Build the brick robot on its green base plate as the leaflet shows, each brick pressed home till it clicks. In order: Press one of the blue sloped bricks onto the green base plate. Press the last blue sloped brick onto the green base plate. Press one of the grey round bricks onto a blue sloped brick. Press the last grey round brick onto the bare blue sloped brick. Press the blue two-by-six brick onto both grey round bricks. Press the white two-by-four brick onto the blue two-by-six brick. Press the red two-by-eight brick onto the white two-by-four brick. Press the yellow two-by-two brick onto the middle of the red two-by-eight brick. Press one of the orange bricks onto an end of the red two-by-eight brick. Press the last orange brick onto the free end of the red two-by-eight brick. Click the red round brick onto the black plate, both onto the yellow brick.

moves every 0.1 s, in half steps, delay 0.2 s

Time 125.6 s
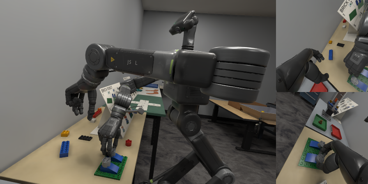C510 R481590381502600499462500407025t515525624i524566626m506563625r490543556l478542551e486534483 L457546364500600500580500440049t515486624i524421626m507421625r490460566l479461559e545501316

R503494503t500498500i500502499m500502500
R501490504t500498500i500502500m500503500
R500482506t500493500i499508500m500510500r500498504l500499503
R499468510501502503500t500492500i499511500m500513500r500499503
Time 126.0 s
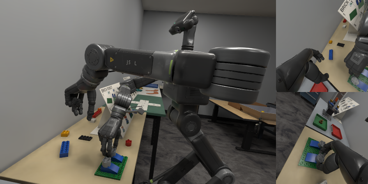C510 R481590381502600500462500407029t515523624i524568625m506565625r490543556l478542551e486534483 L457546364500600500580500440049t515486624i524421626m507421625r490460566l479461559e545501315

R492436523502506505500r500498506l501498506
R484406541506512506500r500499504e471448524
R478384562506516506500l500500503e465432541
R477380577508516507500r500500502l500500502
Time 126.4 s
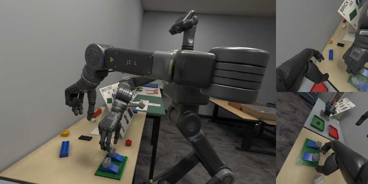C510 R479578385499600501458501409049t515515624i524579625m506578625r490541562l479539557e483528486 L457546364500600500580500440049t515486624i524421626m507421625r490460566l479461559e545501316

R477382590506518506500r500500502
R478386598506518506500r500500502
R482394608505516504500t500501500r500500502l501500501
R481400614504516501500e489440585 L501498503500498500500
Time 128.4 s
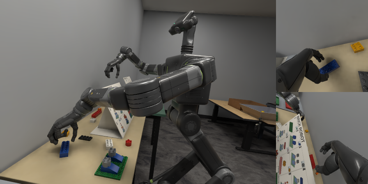C510 R453521509499600502420500440049t515515624i524579625m506579625r490540566l479539559e518501577 L428588389500600500592500539049t515486624i524421626m507421625r490460566l479461559e507521344

R464502623498514499500
R472502600498512499500
R477500579500510500500
R484500558500508500500
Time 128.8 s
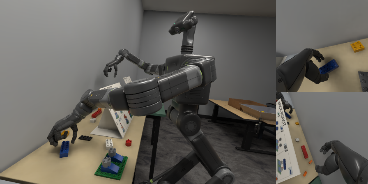C510 R445522536500600500414500448049t515515624i524579625m506579625r490540566l479539559e529501582 L427589389500600500592500539049t515486624i524421626m507421625r490460566l479461559e506521345

R491498539
R495498526500502500500
R498498512
R501498503
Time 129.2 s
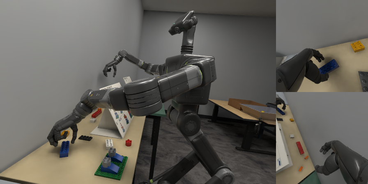C510 R441522548500600500412500452049t515515624i524579625m506579625r490540566l479539559e531501583 L427589389500600500592500539049t515486624i524421626m507421625r490460566l479461559e506521345

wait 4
R504496495
R505496493
hold
hold
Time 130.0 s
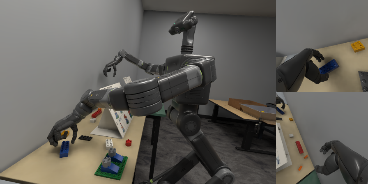C510 R441522549500600500412500453049t515515624i524579625m506579625r490540566l479539559e531501583 L427589389500600500592500539049t515486624i524421626m507421625r490460566l479461559e506521345

L503500499t500499500i500501500
L503508499t500495500i500505500m500505500
L503520499500498500500
L503528499t500495500i500505500m500505500
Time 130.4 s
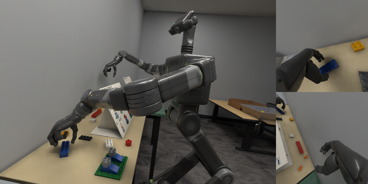C510 R441522548500600500412500453049t515515624i524579625m506579625r490540566l479539559e531501583 L427589389500600500592500539049t515485624i524422626m507422625r490460566l479461559e506521345

L503528497t500496500i500506500m500505500
L503518499t500496500i500506500m500505500
Lt499496500i500506500m500505500
Lt499496500i500506500m500505500
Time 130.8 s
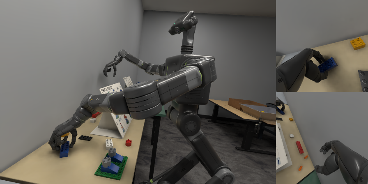C510 R441522548500600500412500453049t515515624i524579625m506579625r490540566l479539559e531501583 L428595389500600500592500540035t516479624i524429626m507429625r490460566l479461559e506524346

Lt500496500i500506500m500505500
Lt500499500i500502500m499500500
L501496498t502484496i499507497m499505497r500500499l500500499
L503484499t503470490i498514495m499512495r500500497l501500498
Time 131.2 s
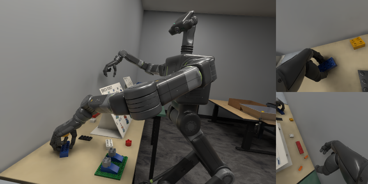C510 R442522548500600500412500453049t515515624i524579625m506579625r490540566l479539559e531501583 L428595389500600500592500540029t515478625i524434626m507434626r490460566l479461559e506524346

L506466496500502500500t505461484i497519493m499517493l501499497
L520438492500510500500i497520493m499517493r500500497
L539416486500516500500i497521492m500518492r500500497l501500498e528456449
L572416476500524500500r500500497l500500498e553450427
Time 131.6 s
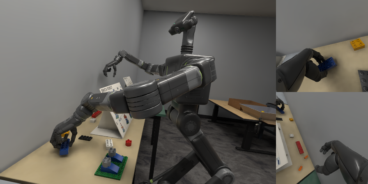C510 R441522548500600500412500453049t515515624i524579625m506579625r490540566l479539559e531501583 L428591389500600500592500539026t515475624i524434625m506434625r490460563l479460557e506523345

L603434466500530500500t504463484r500500497l500500498e578456415
Re500494500 L626460459500532500500e603466411
L635478458501532498500r500499497l500499498e618472416
L635490458501532498500e627474428
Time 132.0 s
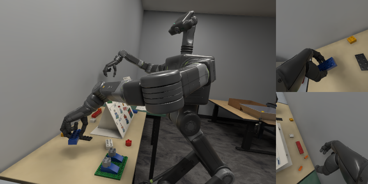C510 R442522548500600500412500452049t515515624i524579625m506579625r490540566l479539559e531501583 L444576384499600499597501522025t515475624i525435625m508434625r490460560l479460554e517514332

L633498459501532498500e631472440
L614512465501530498500t505463484r499499498l500499499
L588524473501528498500
L553530482501520498500
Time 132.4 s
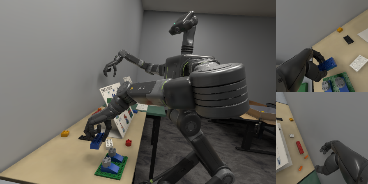C510 R442522548500600500412500453049t515515624i524579625m506579625r490540566l479539559e531500583 L470574376499600499600501501025t515474624i525435625m508434625r490459557l479459552e541509317

L527526490501512498500r500498499l500500499
L508516496501506498500
hold
hold
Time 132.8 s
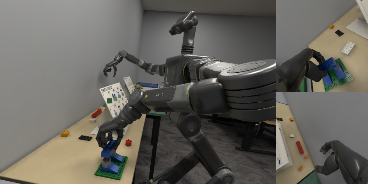C510 R442522548500600500412500453049t515515624i524579625m506579625r490540566l479539559e531500583 L480580373500600500599500488025t515474624i525435625m508434625r490457556l478458551e555507314

hold
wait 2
Lt506463484
L498500499
hold
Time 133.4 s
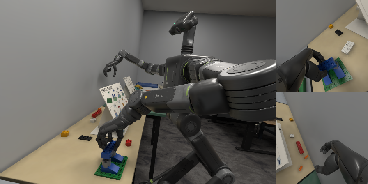C510 R442522548500600500412500453049t515515624i524579625m506579625r490540566l479539559e531500583 L480580373500600500599500488025t515474624i525435625m508434625r490457556l478458551e555507314

hold
hold
L501504498500498500500
L501508498500494500500
L501512498
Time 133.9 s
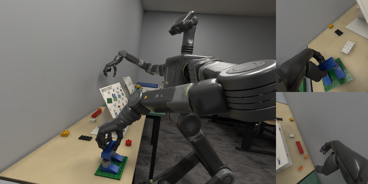C510 R442522548500600500412500453049t515515624i524579625m506579625r490540566l479539559e531500583 L480580373500600500599500488025t516475624i525435625m508434625r490457556l478458551e554507314

L502510501
L502510501
L500510500
L501514498
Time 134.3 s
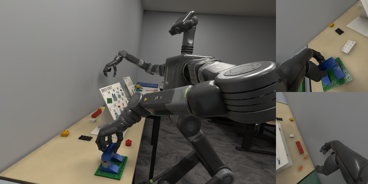C510 R442522548500600500412500453049t515515624i524579625m506579625r490540566l479539559e531500583 L480583373500600500600500490025t516475624i525435625m508434625r490457556l478458551e554508314

L501516498
L501522498
L501526498
L501530498t504462484i496520493
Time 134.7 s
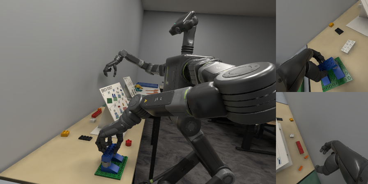C510 R442522548500600500412500453049t515515624i524579625m506579625r490540566l479539559e531500583 L480584373499600500600501490025t515475624i525436625m508435624r490457556l478458551e553509314

L501532496
hold
hold
hold
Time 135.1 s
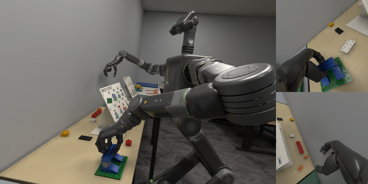C510 R442522548500600500412500453049t515515624i524579625m506579625r490540566l479539559e531500583 L480585373499600500600501490025t515476624i524436625m508435623r490457556l478458551e553509314

L503524497t503470490i497514496m498512496
L503520497t501489498i499505499m499504499
L503512497t500501500i500499500m501500500
L504504495i501499500m501499500
L503496497t500501500i500499500m501499500
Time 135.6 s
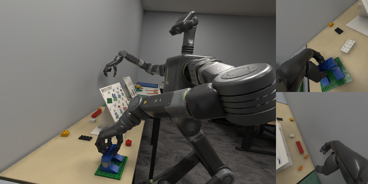C510 R442522548500600500412500453049t515515624i524579625m506579625r490540566l479539559e531500583 L480585373499600500600501490027t514477624i524436625m507435623r490457556l478458551e553509314

L501490498t500502500i500498500m500498500
L500488500t500505500i500494500m500494501r500501501l500501501
R500498500 L499484502500498500500t501509500i500488500m499488501r500501502
L497468514500492500500t501506500m499491501r500502506l500501504
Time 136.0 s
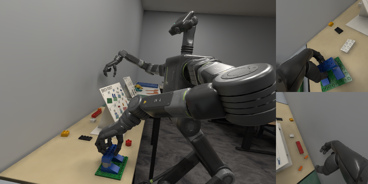C510 R442522548500600500412500453049t515515624i524579625m506579625r490540566l479539559e531500583 L480585373500600500600500490032t514480624i524433625m508432624r490457556l478459551e553509314

L493452533500486500500t501502500r500501504
L484458571500478500500r500501506l501501506e421514521
L477478602500470500500r500501505l501500503e374536547
L474506618500466500500m499499500r500501504l500500503e352558573
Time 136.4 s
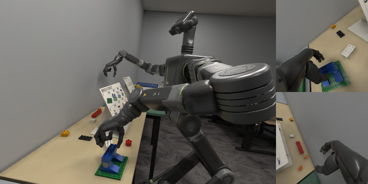C510 R442522548500600500412500453049t515515624i524579625m506579625r490540566l479539559e531500583 L479578378500600500600500497049t515486624i524422625m507422625r490459561l478460555e551509315

L475528614500466500500i499500500l500500502e360566591
L482548589500472500500r500500501
L490556558500480500500
L497548527500488500500l501501501
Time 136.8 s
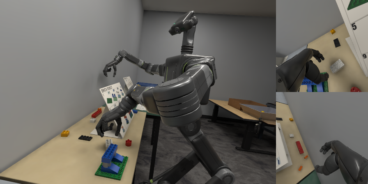C510 R441522548500600500412500453049t515515624i524579625m506579625r490540566l479539559e531500583 L474580400500600500598500520049t515485624i524421625m506421625r490460565l478460559e525519327

L501530509499494502500
L500514500
hold
hold
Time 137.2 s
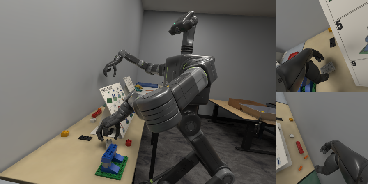C510 R442522548500600500412500453049t515515624i524579625m506579625r490540566l479539559e531500583 L473589406500600500596500528049t515485624i523421625m506421625r490460566l479461560e517527336

hold
L503510497t500495500i500505500m500504500
L503522497
L503530497t500495500i500505500m500504500
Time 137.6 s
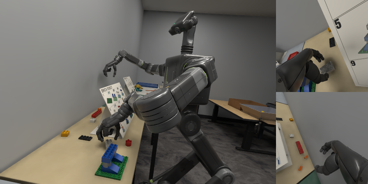C510 R442522548500600500412500453049t515515624i524579625m506579625r490540566l479539559e531500583 L473589406500600500596500528049t515485624i523422625m506421625r490460566l479461560e517528337

L503528499t500496500i500504500m500504500
L503518499i500504500m500504500
L501506498502498501500t499497500i500504500m500504500
Lt499497500i500504500m500504500
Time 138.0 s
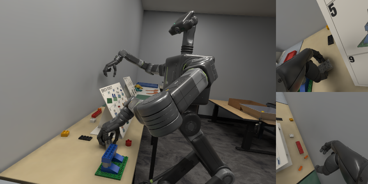C510 R442522548500600500412500453049t515515624i524579625m506579625r490540566l479539559e531500583 L473595406500600500596500528037t516479624i523428625m506427625r490460566l479461560e518530337

Lt500496500i500504500m500504500
Lt500496500i500504500m500504500
L501496498t500501500i501500500m500504500
L501488498t501487497i499506498m500505498r500500499l500499499e494488498
L501472496500502500500t503471491i498513496m500511495r500500497l501500497
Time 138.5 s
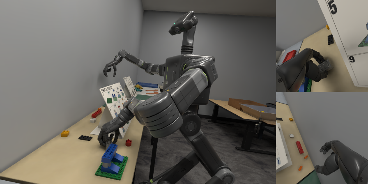C510 R442522548500600500412500453049t515515624i524579625m506579625r490540566l479539559e531500583 L473595406500600500596500529029t515477624i523433626m506432625r490460566l479461560e518531337

L503440491500506500500t504461484i498518494m500516493l501500497
L505410479500510500500r500500497l501500497
L511400451500520500500t504463484i497520493m499518492r500500497l501500497
L517412419501528498500r500500497
